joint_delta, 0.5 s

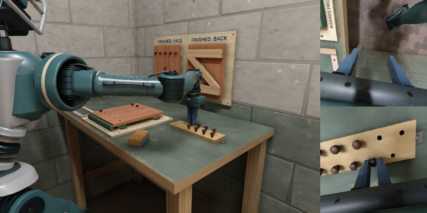R joints 78 74 -77 75 -94 91 -149, 455 -537 41, 0 0 -100, 50 87 0, 15. L joints 91 37 -77 131 -81 100 -32, 303 103 116, 1 0 -100, -80 61 0, 61. Torso joints 308. Base. Camera -481 -709 361, 91 32 -26, 33 -94 -1

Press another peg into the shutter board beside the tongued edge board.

R531499516508497547508486
